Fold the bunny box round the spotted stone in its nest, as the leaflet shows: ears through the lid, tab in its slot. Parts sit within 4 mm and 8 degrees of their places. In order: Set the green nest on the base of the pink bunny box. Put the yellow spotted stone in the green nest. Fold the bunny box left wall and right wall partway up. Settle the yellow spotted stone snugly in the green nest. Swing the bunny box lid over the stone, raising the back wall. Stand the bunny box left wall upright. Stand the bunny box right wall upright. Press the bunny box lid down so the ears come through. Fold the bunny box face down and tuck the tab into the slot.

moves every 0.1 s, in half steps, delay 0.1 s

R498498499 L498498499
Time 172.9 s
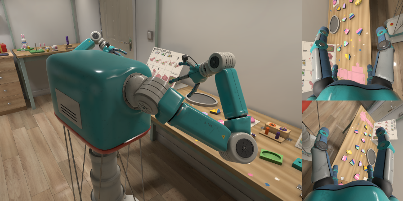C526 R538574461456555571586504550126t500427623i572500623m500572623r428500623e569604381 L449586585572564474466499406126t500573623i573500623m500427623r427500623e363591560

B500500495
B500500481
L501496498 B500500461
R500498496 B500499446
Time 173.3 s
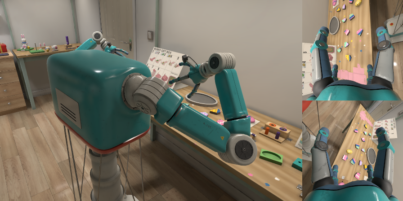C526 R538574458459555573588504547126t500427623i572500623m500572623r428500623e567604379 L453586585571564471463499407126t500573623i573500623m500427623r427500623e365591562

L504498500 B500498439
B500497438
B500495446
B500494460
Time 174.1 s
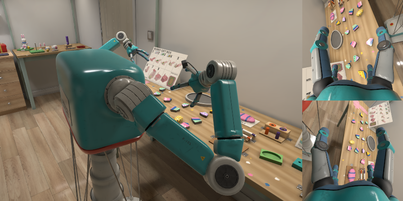C526 R539574438476555580596504526126t500427623i572500623m500572623r428500623e548604353 L485586582563564456443499418126t500573623i573500623m500427623r427500623e396591579

hold
hold
hold
R501500498500502500500t500501500i499500500m500499500r501500500 B500500500
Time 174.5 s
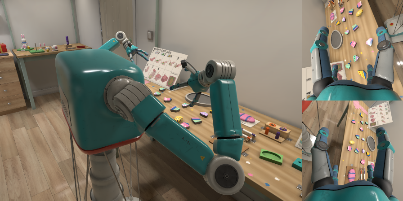C526 R538574439476555580596504526126t500427623i572500623m500572623r428500623e548604353 L485586581563564456443499418126t500573623i573500623m500427623r427500623e396591579

R515508498497512498500t500509500i491500500m500491500r509500500
R535520496490524496500t500512500i488500500m500488500r512500500
R559534497485536493500t500511500i489500500m500489500r511500500
R576544496479548492500t500505500i498500500m500498500r502500500
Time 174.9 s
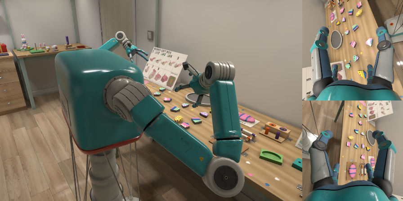C526 R544578438487559580599503514112t500437624i562500624m500562624r438500624e547603351 L484586581563564456443499418126t500573623i573500623m500427623r427500623e395591579

R581548495478554491500t500508502i485500502m500485502r515500502
R581548495480554490500t500498500i497500500m500497500r503500500e501484491
R583548496480554490500t500499499i499500499m500499499r501500499e508490503
R585548497478556491500t500499499i502500499m500502499r498500499e518488513
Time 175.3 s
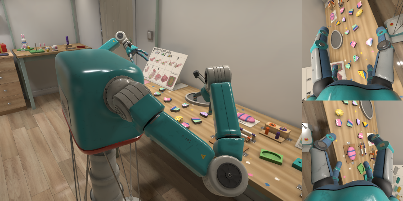C526 R563589437521570568597496475099t500442624i554500625m500554625r446500625e546599346 L484586581563564456443499418126t500573623i573500623m500427623r427500623e396591579

R585548497478556491500t500511500i485500499m500485499r515500499
R585550497479554489500t500501499i501500499m500501499r499500499
R584550499479554489500t500499499
R584548499478554491500
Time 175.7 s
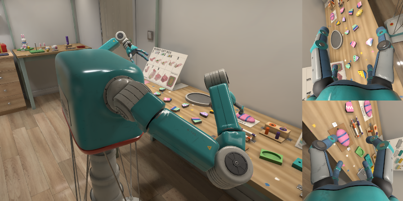C526 R583601436549577541578482440092t500446623i551500624m500551624r449500624e551597351 L485586581563564456443499418126t500573623i573500623m500427623r427500623e396591579

R584548499479554492500t500498500
R585550497480554490500i502500500m500502500r498500500
R584550499479554489500
R585550500478554491500
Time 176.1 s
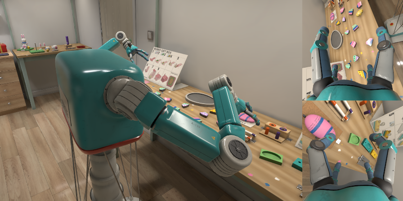C526 R602612435564577505546467418102t500442623i557500623m500557623r443500623e556598364 L485586581563564456443499418126t500573623i573500623m500427623r427500623e396591579

R587550501478554491500
R585550500480552490500
R569540499484542492500
R548528499489530495500
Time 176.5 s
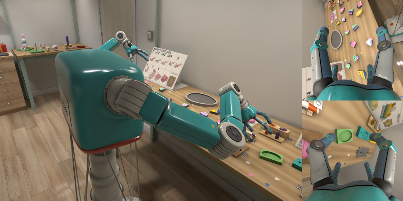C526 R620623434564570467509451413102t500442623i558500623m500558623r442500623e559599383 L485586581563564456443499418126t500573623i573500623m500427623r427500623e396591579

R524512499495514497500
R507502500498504499500
hold
hold
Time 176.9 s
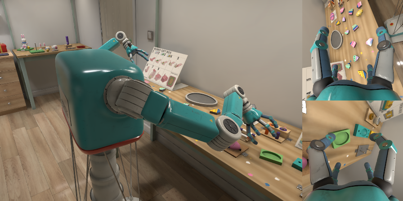C526 R625626434561567458499448415102t500442623i558500623m500558623r442500623e560598392 L485586581563564456443499418126t500573623i573500623m500427623r427500623e396591579

hold
hold
hold
R497496498
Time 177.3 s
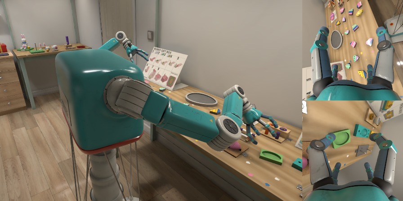C526 R625626434561567458500448415102t500442623i558500623m500558623r442500623e559598392 L485586581563564456443499418126t500573623i573500623m500427623r427500623e396591579

hold
R498496499
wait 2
R513510491500498500500
R528524482e501498491
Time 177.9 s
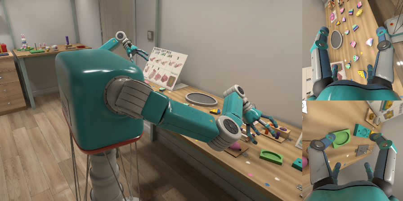C526 R625625434561568459500448415102t500442623i558500623m500558623r442500623e560598392 L485586581563564456443499418126t500573623i573500623m500427623r427500623e396591579

R543540473500496500500
R553548469501494498500
R547548471
R535540475
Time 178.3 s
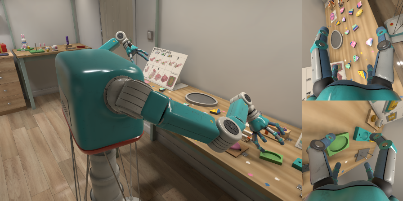C526 R634634429562567460502448415102t500442623i558500623m500558623r442500623e559598391 L485586581563564456443499418126t500573623i573500623m500427623r427500623e396591579

R522528483
R514520490
R509514494
R505508496
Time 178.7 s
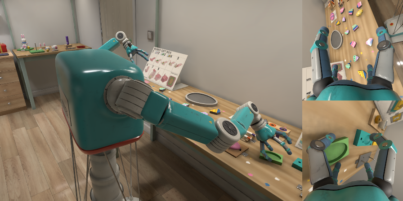C526 R640641425563567461502448415102t500442623i558500623m500558623r442500623e559600392 L485586581563564456443499418126t500573623i573500623m500427623r427500623e396591579

R501502498
hold
hold
R496500500t500506500i496500500m500496500r504500500
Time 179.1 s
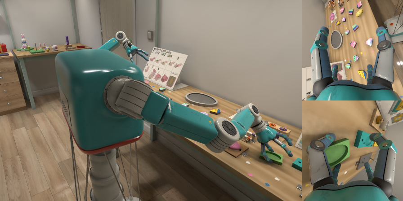C526 R641643425563567461502448415102t500442623i558500623m500558623r442500623e558600393 L485586581563564456443499418126t500573623i573500623m500427623r427500623e396591579

R493502500t500514500i488500500m500488500r512500500
R493502500500502500500i488500500m500488500r512500500
R493502500i489500500m500489500r511500500
R493502500t500492500i495500500m500495500r499500500
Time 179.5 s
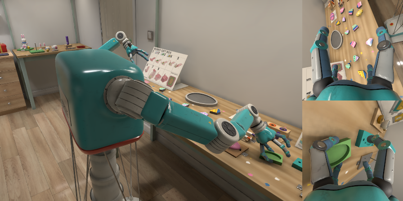C526 R640644425562567460502448415083t500453623i549500623m500549623r450500623e558601392 L485586581563564456443499418126t500573623i573500623m500427623r427500623e396591579

R493502500t500493500i498500500m500498500r502500500
Rt500499500i494500500m500494500r507500500
Rt500505500i489500499m500489499r514500499
R498502499t500507500i488500498m500488498r515500499
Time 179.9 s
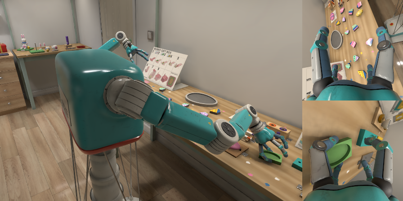C526 R639644425563567460502448414081t500450623i543500623m500543623r452500623e558601392 L484586581563564456443499418126t500573623i573500623m500427623r427500623e396591579

R498500499t500509500i487500498m500487498r516500498
R499494497t500512499i489500498m500489498r516500498
R498482499i493500499m500493499
R494458501497498501500t500511499i498500500m500498500r513499498
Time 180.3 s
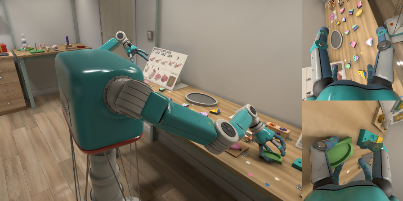C526 R639644425562567460502448414065t500451623i529500621m500529621r457500623e558601392 L485586581563564456443499418126t500573623i573500623m500427623r427500623e396591579

R483440508500492500500t500508500i504500501m500504501r509499499
R456442524500480500500t500506499i507500501m500507501r507499499e505490456
R429456538499466502500t500505500i508500502m500508502r505499500
R413466547498458503500t500504500i506500501m500506501r505498500
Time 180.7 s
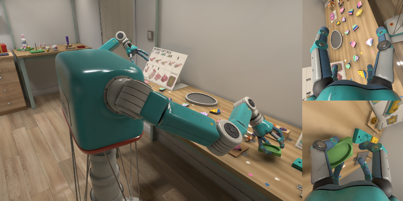C526 R634634428565567465508448415065t500451623i529500621m500529621r456500623e559599386 L485586581563564456443499418126t500573623i573500623m500427623r427500623e396591579

R407470553500454504500t500505500i502500500m500502500r507498499
R406472554501454503500t500509499i497500499m500497499r511498498e494504465
R406474554501454503500t500511500i493500499m500493499r514498498e496500473
R406478554499452502500i493500499m500493499r514498498e496502481
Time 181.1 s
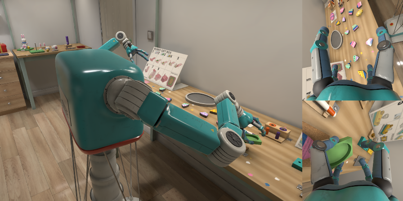C526 R615628440572568488537448423070t500451623i534500622m500534622r456500623e558601377 L485586581563564456443499418126t500573623i573500623m500427623r427500623e396591579

R406480554499452502500i496500499m500496499r513497498e498502489
R406480554500452504500t500507500i501500500m500501500r511497499e498502496
R408480555500454504500t500506500i505500501m500505501r508497500e499502502
R405484556501452503500t500504499i507500501m500507501r506498499e499502509
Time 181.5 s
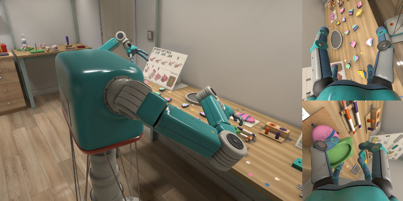C526 R595624452570570513562448442063t500451623i528500621m500528621r456500623e557601374 L485586581563564456443499418126t500573623i573500623m500427623r427500623e396591579

R405484556501452503500t500504500r506498500e501502513
R406486554501454503500t500505499i502500500m500502500r508498499e503502518
R408486555501452503500t500509500i497500500m500497500r512497499
R408488555501452503500t500512500i493500499m500493499r515497498
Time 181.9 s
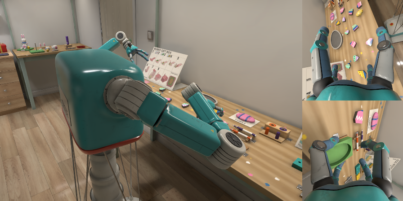C526 R574621465560571536580449468070t500451623i534500622m500534622r455500623e557601377 L485586581563564456443499418126t500573623i573500623m500427623r427500623e396591579

R405490556498452503500t500512499i493500498m500493498r516497497
R407492557498452503500t500510499i496500499m500496499r514497498e503500540
R411494555501454503500t500507499i502500500m500502500r511497498e503498540
R427496544501462503500t500505500i505500502m500505502r507497500
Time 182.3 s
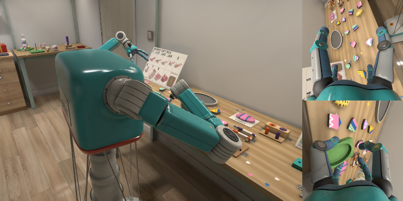C526 R553620477542573554587451499063t500452623i528500621m500528621r456500623e558602384 L485586581563564456443499418126t500573623i573500623m500427623r427500623e396591579

R447496531501472503500t500504500i507500502m500507502r506498500
R473496516500486500500t500504500i506500501m500506501r505498500
R491496504500496500500t500505500i503500500m500503500r507498499
Rt500508499i498500499m500498499r510498498
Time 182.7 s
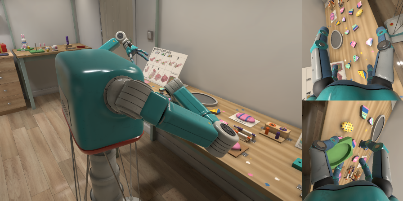C526 R541620485529573562586452517070t500451623i534500623m500534623r455500623e558602390 L485586581563564456443499418126t500573623i573500623m500427623r427500623e396591579

R500498500t500511500i493500499m500493499r514497498
Rt500512499i491500498m500491498r516497497
Rt500510500i495500499m500495499r515497498 B500500497
Rt500508500i501500500m500501500r512497499 B500500491
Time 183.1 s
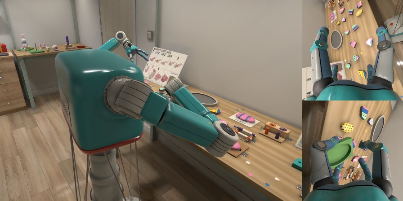C526 R541620485528573562586452518064t500452623i529500622m500529622r456500623e558602391 L485586581563564456443499418126t500573623i573500623m500427623r427500623e396591579

Rt500506500i505500501m500505501r508497499 B500500482
Rt500505500i507500502m500507502r506497500 B500500473
R498496496t500504500i506500501m500506501r505498500 L499496497 B500499466
Rt500505500i503500501m500503501r506498500 B500498461
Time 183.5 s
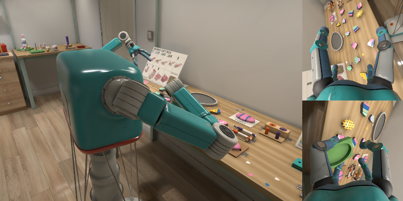C526 R542620481531573561586452514067t500451623i531500622m500531622r456500623e555602386 L490586580561564453440499420126t500573623i573500623m500427623r427500623e401591581

Rt500507500i498500500m500498500r511498499 B500497456
Rt500510500i494500499m500494499r514497498 B500496451
R500498500t500511499i493500498m500493498r515497497 L500498500 B500494445
Rt500509500i496500499m500496499r514497498 B500493440
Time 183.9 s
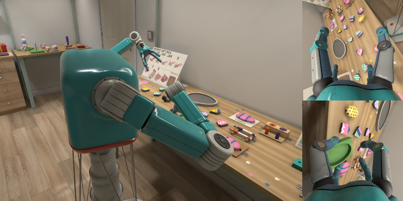C526 R546619469539573556588452503068t500451623i532500622m500532622r456500623e547602374 L507586574555564446430499429126t500573623i573500623m500427623r427500623e419591587

R501498498t500508500i501500500m500501500r511497499 B500491435
Rt500506500i504500501m500504501r508497500 L501498498 B500489431
Rt500505500i506500501m500506501r506497500 B501487426
Rt500504500i505500501m500505501r505498500 B502485421
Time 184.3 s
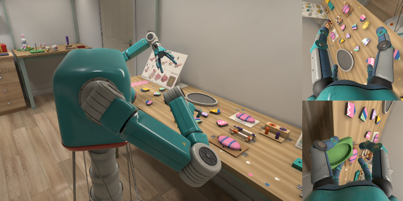C526 R548620452548573548587452487065t500451623i530500622m500530622r456500623e531602358 L529586562544564437418499443126t500573623i573500623m500427623r427500623e445591591

Rr507498499 B502484419
R501498498t500508499i497500499m500498499r512497498 B503482420
Rt500510499i494500499m500494499r514497498 B503479420
Rt500511499i493500498m500493498r514497498 B503477424
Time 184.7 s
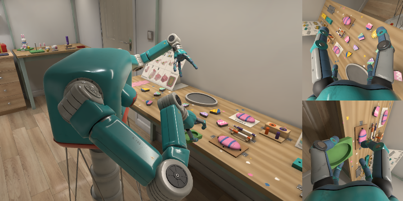C526 R547619428559573535581452466070t500451623i534500622m500534622r456500623e508602341 L556586540527564428406499465126t500573623i573500623m500427623r427500623e482591588

Rt500510499i496500499m500496499r513497498 B502475426
Rt500508500i501500500m500501500r511497499 B502472426
Rt500506500i505500501m500504501r508497499 B502470425
Rt500504500i506500501m500506501r506498499 B501468426
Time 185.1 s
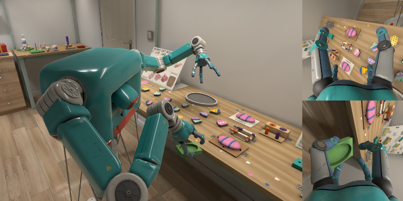C526 R542619405565573519570452447064t500451623i528500621m500528621r456500623e482602330 L578586511508564424401499489126t500573623i573500623m500427623r427500623e518591576

Rt500504500i506500501m500506501r505498500 B501466431
R499498502t500505500i502500501m500502501r508498500 L499498502 B501463435
Rt500509500i497500500m500497500r512497499 B500460441
Rt500511499i492500498m500492498r516497497 B500458447
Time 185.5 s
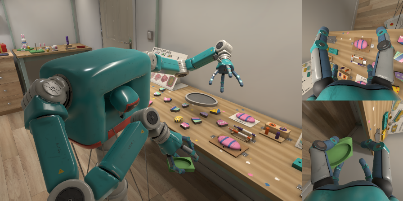C526 R531619383568573502554452431070t500451623i534500622m500534622r455500623e454602326 L592586477489564424401499514126t500573623i573500623m500427623r427500623e551591555

Rr516497497 B499456450
Rt500510499i497500499m500497499r514497498 B499454456
Rt500507500i502500501m500502501r510497499 L499498502 B498452459
Rt500506500i506500502m500506502r507497500 B498450464
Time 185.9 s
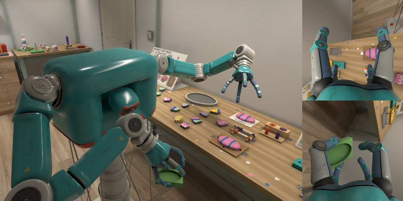C526 R519620369567573489540452422063t500451623i527500621m500527621r457500623e433602328 L598586449474564428406499533126t500573623i573500623m500427623r427500623e572591534

Rt500504500i507500502m500507502r505498500 B498448474
Ri506500501m500506501r505498500 B498446480
Ri503500500m500503500r507498499 B497445487
Rt500508499i497500499m500497499r511498498 B496444491
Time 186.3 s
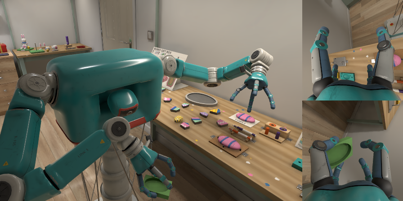C526 R510620359565573480528452417070t500451623i534500623m500534623r455500623e418602331 L599586428464564432411499546126t500573623i573500623m500427623r427500623e586591516

Rt500511499i493500498m500493498r514497497 B496444484
Rt500512499i492500498m500492498r515497497 B496444478
Rt500509499i496500499m500496499r513497498 L499498497 B497444482
Rt500507500i502500501m500502501r510497499 B496443487
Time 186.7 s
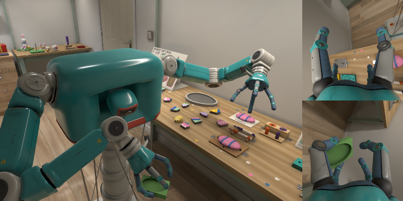C526 R509620359565573479527452417065t500451623i529500621m500529621r457500623e417602332 L598586427464564432412499547126t500573623i573500623m500427623r427500623e586591515

Rt500506500i505500501m500505501r506497499 B492443491
Rt500505500i507500501m500507501r505498500 B486444485
Rt500504500i506500501m500506501r504498500 B481445479
Rt500506500i501500501m500501501r508498500 B476446478
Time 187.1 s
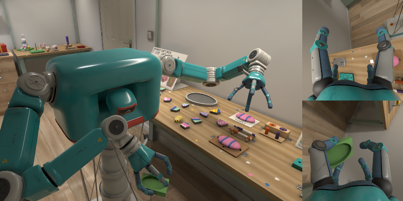C526 R508620363565573480529452417068t500451623i532500622m500532622r456500623e416602334 L596586432465564432411499546126t500573623i573500623m500427623r427500623e582591520

Rt500510500i496500500m500496500r513497499 B470446478
Rt500512499i491500498m500491498r516497498 B465447477
Rt500511500i493500498m500493498r515497498 B460448477
Rt500509499i498500499m500498499r512497498 B455449477
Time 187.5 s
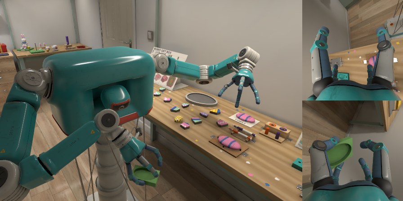C526 R500620373565573480529452417066t500451623i531500622m500531622r456500623e409602344 L588586442465564432411499545126t500573623i573500623m500427623r427500623e574591530

Rt500506500i504500501m500504501r509497499 B451450477
Rt500505500i507500502m500507502r506497500 B446451477
Rt500504500i507500501m500507501r505498499 B442452477
Ri505500501m500505501r505498500 B438453477
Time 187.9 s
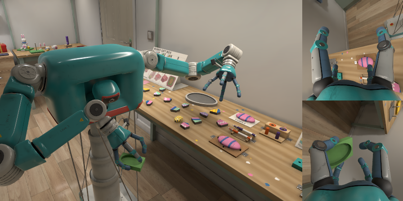C526 R487620390565573480529452417067t500451623i531500622m500531622r456500623e396602361 L576586458465564432411499545126t500573623i573500623m500427623r427500623e561591547

Rt500506500i499500500m500499500r509498499 B435454477
Rt500510500i494500499m500494499r514498499 B433455477
Rt500512499i491500498m500491498r517498497 B430457477
Rt500510499i494500498m500494498r516497497 B429458477
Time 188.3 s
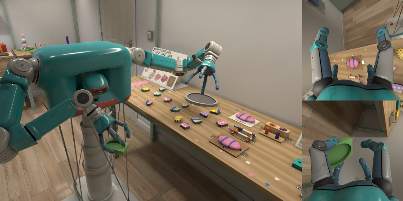C526 R470620412565573480529452417068t500451623i533500622m500533622r456500623e379602383 L558586480465564432411499545126t500573623i573500623m500427623r427500623e544591569

Rt500508500i499500500m500499500r512497499 B426459477
Rt500506500i504500501m500504501r508497499 B425460477
Rt500505500i507500502m500507502r506497500 B426462477
Rt500504500i507500501m500507501r505498500 B426463477
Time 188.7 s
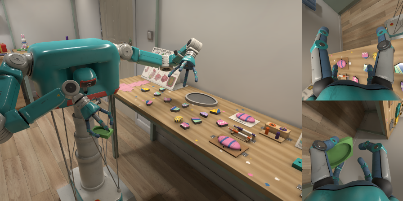C526 R450620437565573480529452417064t500451623i529500621m500529621r456500623e359602407 L539586506465564432411499545126t500573623i573500623m500427623r427500623e525591593

Rr505498500 B426464477
R501496503t500506500i501500500m500501500r509498499 B427466477
Rt500510499i495500499m500495499r513498498 B428467477
Rt500512499i491500498m500491498r516497497 B430468477
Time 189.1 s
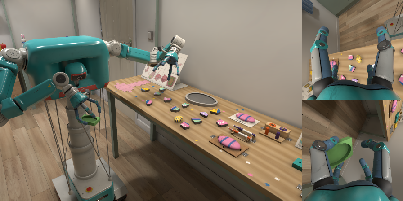C526 R431620462565573480529452417071t500451623i535500622m500535622r455500623e340602433 L519586531465564432411499545126t500573623i573500623m500427623r427500623e505591619

Rr516497497 B432469477
Rt500509499i497500499m500497499r514497498 B435470477
Rt500507500i503500501m500503501r510497499 B439471477
Rt500505500i506500502m500506502r507497500 B443472477
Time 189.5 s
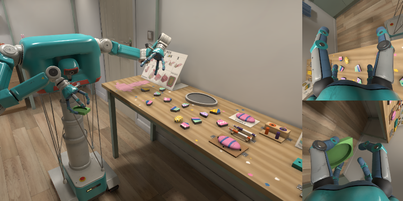C526 R413620485565573480529452417062t500451623i527500621m500527621r457500623e321602456 L501586554465564432411499545126t500573623i573500623m500427623r427500623e487591642

Rt500504500i507500502m500507502r505498500 B446473477
Ri506500501m500506501r505498500 B450474477
Ri503500500m500503500r506498499 B454475477
Rt500507500i498500499m500498499r510498499 L502498501 B459475477
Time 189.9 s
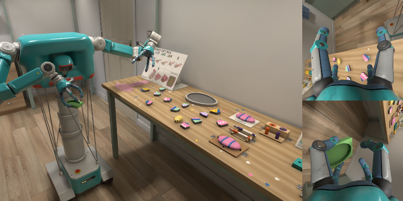C526 R398619504565573480529452417070t500451623i534500623m500534623r455500623e307602474 L486586573465564432411499545126t500573623i573500623m500427623r427500623e472591660

Rt500510500i494500499m500494499r514497498 B465476478
Rt500512499i492500498m500492498r515497497 B471476478
Rt500510500i495500499m500495499r515497498 B476477478
Rt500508500i499500500m500499500r512497499 B481477477
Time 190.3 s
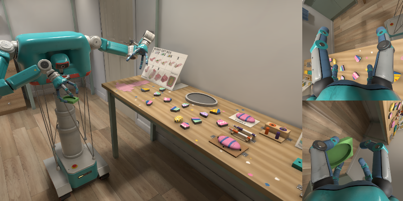C526 R389620516565573480529452417065t500451623i530500622m500530622r456500623e297602487 L477586585465564432411499545126t500573623i573500623m500427623r427500623e463591673

Rt500506500i504500501m500504501r508497499 B486477477
Rt500505499i506500501m500506501r506497499 B493477477
Rt500504500i506500501m500506501r505498500 B498477479
Rr505498500 B500477495
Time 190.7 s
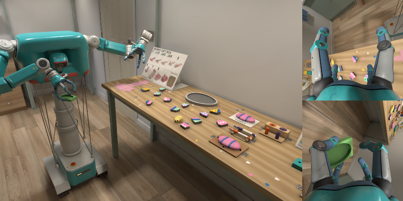C526 R383619520565573479527452417067t500451623i531500622m500531622r456500623e292602492 L473586588464564432412500547126t500573623i573500623m500427623r427500623e460591675

R502498501t500507500i499500500m500499500r509497499 B500477513
Rt500510499i495500499m500495499r513497498 L497496508 B500477526
Rt500512499i493500498m500493498r515497497 B500477536
R502498501t500510500i495500499m500495499r514497498 L501498503 B500478544
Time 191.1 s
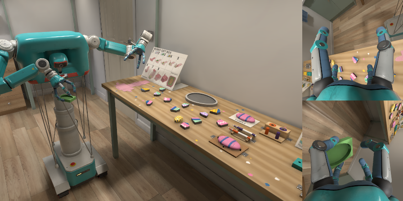C526 R384620521565573480529452417068t500451623i532500622m500532622r456500623e293602492 L473586590465564432411499545126t500573623i573500623m500427623r427500623e459591677

Rt500508500i499500500m500499500r511497499 B500479551
Rt500506500i504500501m500504501r508497499 B500480558
R499498502t500505500i506500502m500506502r506498500 B500482562
Rt500504500i506500501m500506501r505498500 L499498502 B500484567
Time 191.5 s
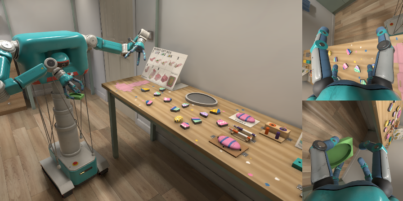C526 R396619530568573490541452422065t500451623i529500621m500529621r456500623e310602487 L473586611475564427405499532126t500573623i573500623m500427623r427500623e446591695

Rr506498500 B500486573
Rt500506500i499500500m500499500r510498499 B499488576
Rt500510499i495500499m500495499r514497498 B499490579
Rt500511499i492500498m500492498r516497498 B499492581
